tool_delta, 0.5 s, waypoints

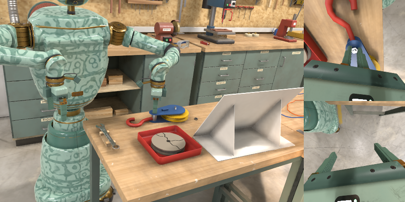R -339 512 1001, 0 100 0, 66 0 -75, 110. L 62 563 1201, 0 100 0, 5 0 100, 16. Base. Camera 622, 3 40 92, 100 -8 0

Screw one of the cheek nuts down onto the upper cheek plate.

R500500500 L501500500500500635484 B500500500
